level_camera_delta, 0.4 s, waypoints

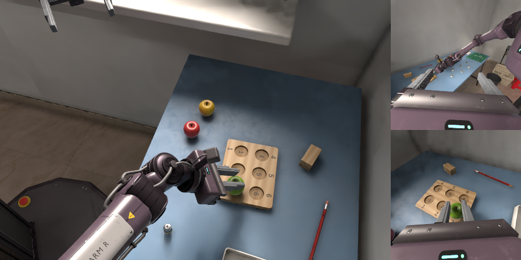R 89 718 354, 77 59 24, 30 0 -96, 26. L -239 447 593, 38 20 -90, -92 2 -38, 110. Camera 786, -1 82 57, 100 1 0

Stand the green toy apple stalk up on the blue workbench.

R500501500500500500474 L500500500
